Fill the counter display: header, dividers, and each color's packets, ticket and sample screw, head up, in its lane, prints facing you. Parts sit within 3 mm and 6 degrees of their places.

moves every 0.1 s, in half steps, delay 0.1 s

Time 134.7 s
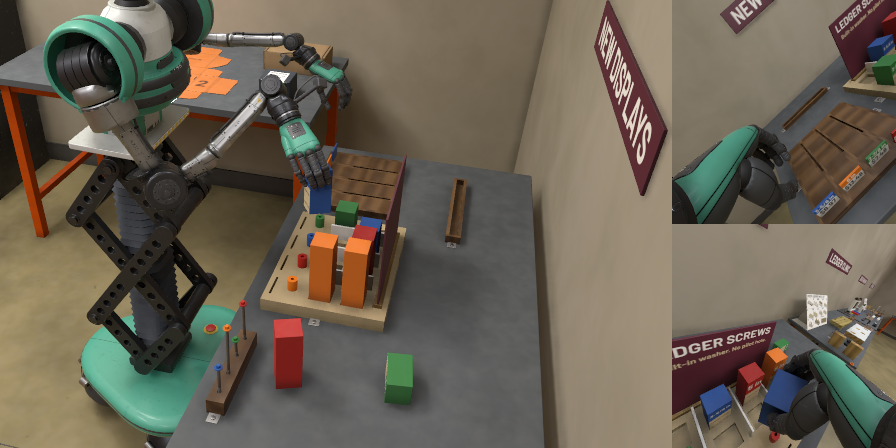C535 R499696577537593496525486404047t515515624i521577625m504577625r488577621l472573609e409704568 L505714710522597489412525540028t515475624i521432625m504432625r488431622l472429610e391677740

R546576552506540487500e547470517
R531596536506540487500e532478511
R516610521505536489500e521484506
R507606512504530491500e518486504
R503588504503522495500e514488503
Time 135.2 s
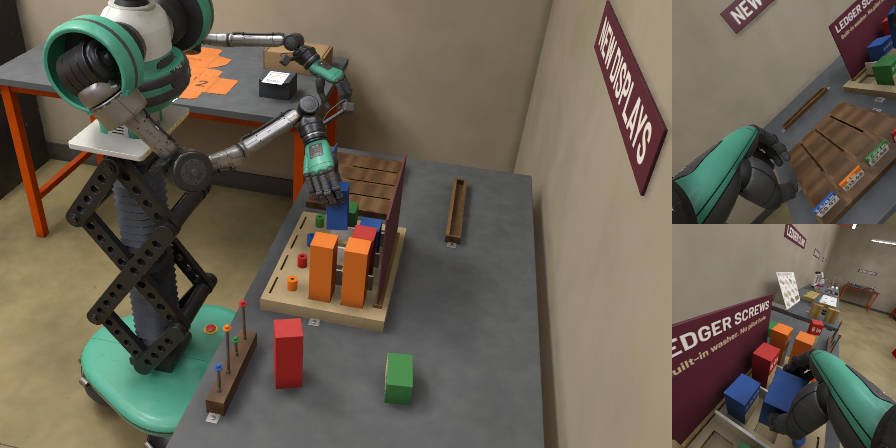C535 R510720588544589485488489401047t515515624i521577625m504577625r488577621l472573609e422696574 L505714710522597489412525540028t515475624i521432625m504432625r488431622l472429610e391677740

R500564500502514496500e511492501
R498532499e505496498
hold
hold
hold
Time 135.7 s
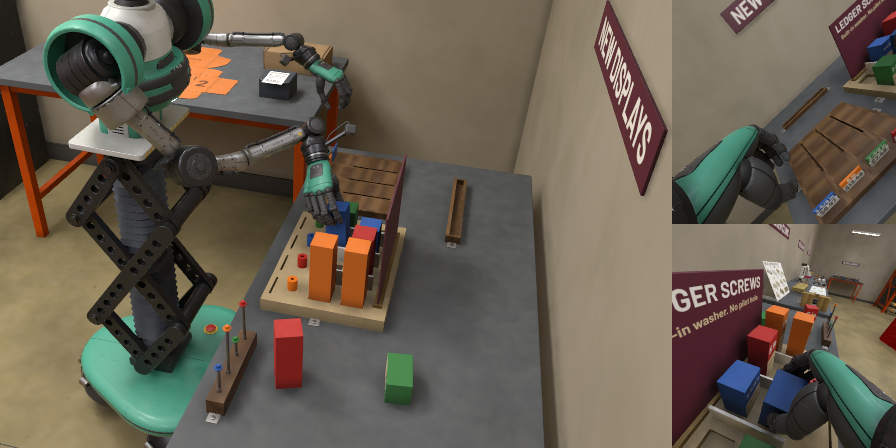C535 R510731588545588482479490403047t515515624i521577625m504577625r488577621l472573609e424694574 L505714710522597489412525540028t515475624i521432625m504432625r488431622l472429610e391677740

hold
R502502496502500501500
R504504493
R504506493502498501500t502522496i499488498r499497500l500501500e502500487
R501506494e505498485
R500506496e504498488
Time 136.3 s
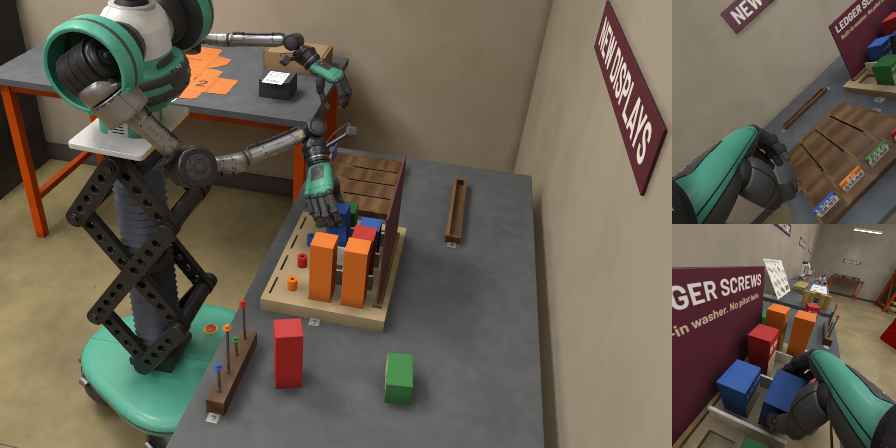C535 R510732587544588483480491402047t515515624i521577625m504577625r487577621l472573609e424694573 L505714710522597489412525540028t515475624i521432625m504432625r488431622l472429610e391677740

R501506498e503496495
R496506504e502498496
R494502508e501498498
R494498508e501498498
R498500504505500503500e503496495
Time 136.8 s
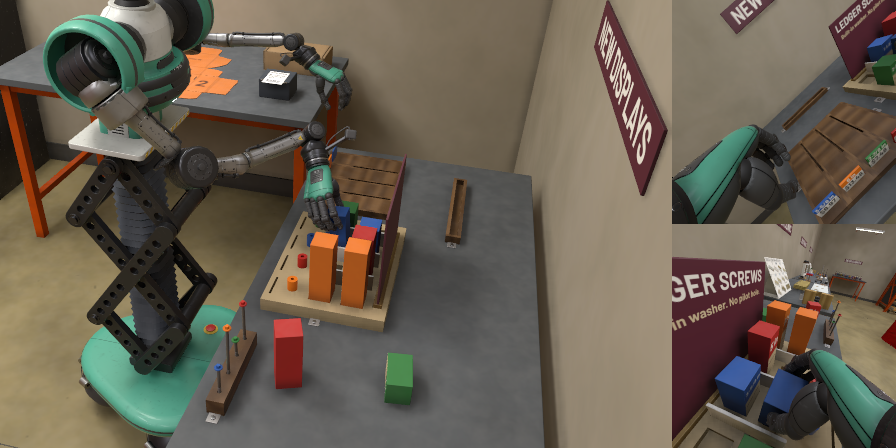C535 R510734588544588483480491402047t515515624i521577625m504577625r486577622l472574609e425693571 L505714710522597489412525540028t515475624i521432625m504432625r488431622l472429610e391677740

R502502496509500504500e505496489
R505502494513500506500e506494487
R505502494513500506500e507494486
R506504492513500506500e506494487
R504506496509500504500e506496492
